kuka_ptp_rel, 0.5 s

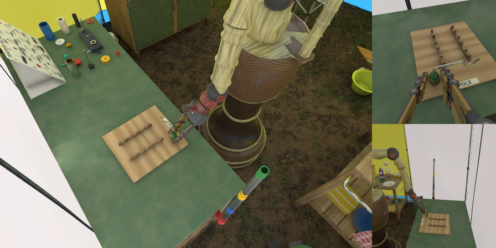R joints -26 19 61 89 -142 31 -10, 587 176 71, 64 -4 -77, -6 -100 0, 31. Torso joints 346. Base. Camera 798 630 1000, -26 -44 -86, -88 48 2

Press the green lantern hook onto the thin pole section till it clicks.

PTP_REL {A1 -0.01, A2 -0.03, A3 -0.08, A4 0.09, A5 0.15, A6 -0.07, A7 -0.17}
GRIP(0.4)
